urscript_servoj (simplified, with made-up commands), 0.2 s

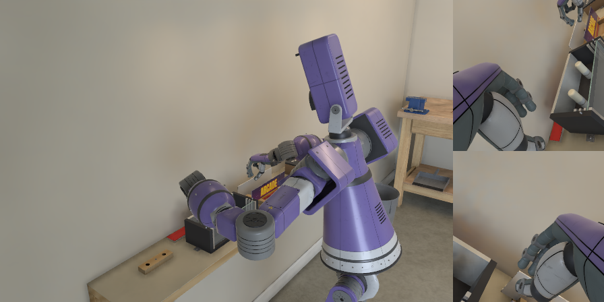R joints 63 50 -69 131 13 -83 75, 460 -131 198, 32 0 -95, 95 0 32, 13, tips 15 33 124, 24 61 126, 6 60 126, -10 40 66. L joints 138 102 -126 121 109 -43 -45, 388 313 273, 36 -12 -93, -56 77 -31, 36, tips 16 -22 124, 23 -72 125, 6 -73 126, -10 -40 66. Torso joints 528. Base. Camera -498 1185 941, 60 -71 -36, -77 -64 -3
right: servoj([1.1042, 0.8769, -1.2019, 2.2890, 0.2339, -1.4409, 1.3029])
right: rq_move(222)
right: set_thumb([0.015, 0.033, 0.124])
right: set_index([0.024, 0.061, 0.126])
right: set_middle([0.006, 0.060, 0.126])
right: set_ring([-0.010, 0.040, 0.066])
left: servoj([2.4121, 1.7793, -2.2013, 2.1141, 1.9111, -0.7499, -0.7861])
left: rq_move(160)
left: set_thumb([0.016, -0.022, 0.124])
left: set_index([0.023, -0.072, 0.125])
left: set_middle([0.006, -0.073, 0.126])
left: set_ring([-0.010, -0.040, 0.066])
set_torso([0.528])
set_base([0.000, 0.000, 0.0000])

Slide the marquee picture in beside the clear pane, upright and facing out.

right: servoj([1.0972, 1.0433, -1.1437, 2.2428, 0.3769, -1.2631, 1.2310])
right: rq_move(221)
left: servoj([2.4134, 1.7800, -2.1985, 2.1151, 1.9095, -0.7522, -0.7838])
left: set_thumb([0.015, -0.022, 0.124])
left: set_ring([-0.010, -0.040, 0.065])
set_base([0.000, 0.000, -0.0001])
